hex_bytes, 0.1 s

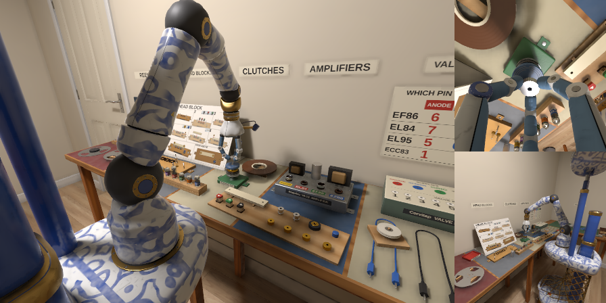R 9 326 802, 1 100 0, -52 0 -86, 22, tips 0 -20 146, 16 10 146, -16 10 145. Base. Camera 1220, -2 35 93, 100 4 0

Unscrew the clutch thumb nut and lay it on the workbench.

8D88167E0802800875F2A800800800800800800800800800800800800
